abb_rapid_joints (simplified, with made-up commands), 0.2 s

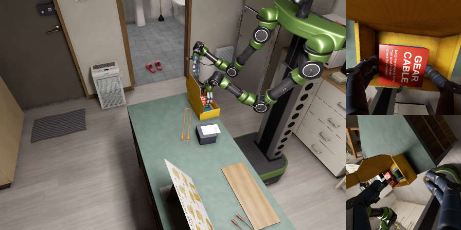R joints 49 19 97 92 -109 123, 493 -404 1011, 28 64 -72, -47 -56 -68, 96, tips 0 -57 146, 12 56 147, -12 56 147. L joints -37 23 96 26 -87 131, 513 -154 940, 15 1 -99, 1 -100 0, 94, tips 0 54 145, 12 -57 147, -12 -57 147. Torso joints 613. Base. Camera 1143 1054 2064, -22 -69 -69, -95 31 -2
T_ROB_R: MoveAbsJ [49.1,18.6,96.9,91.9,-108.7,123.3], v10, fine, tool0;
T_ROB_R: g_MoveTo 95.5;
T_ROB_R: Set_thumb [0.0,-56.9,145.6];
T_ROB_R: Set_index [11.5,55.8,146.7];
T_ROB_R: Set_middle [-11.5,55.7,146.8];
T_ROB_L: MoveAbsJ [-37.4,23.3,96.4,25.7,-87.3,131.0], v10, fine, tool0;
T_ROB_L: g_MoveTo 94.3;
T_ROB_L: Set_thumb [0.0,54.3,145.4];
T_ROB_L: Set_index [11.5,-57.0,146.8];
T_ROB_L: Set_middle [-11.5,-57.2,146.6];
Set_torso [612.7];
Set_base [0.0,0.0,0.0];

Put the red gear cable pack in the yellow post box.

T_ROB_R: g_MoveTo 95.7;
T_ROB_R: Set_thumb [0.0,-56.5,145.4];
T_ROB_R: Set_index [11.5,56.1,146.7];
T_ROB_R: Set_middle [-11.5,56.0,146.8];
T_ROB_L: MoveAbsJ [-38.1,21.9,92.0,25.7,-81.5,129.0], v200, fine, tool0;
T_ROB_L: g_MoveTo 79.7;
T_ROB_L: Set_thumb [0.0,44.3,145.8];
T_ROB_L: Set_index [11.5,-48.0,147.8];
T_ROB_L: Set_middle [-11.5,-48.3,147.5];
Set_base [0.0,-0.1,0.0];
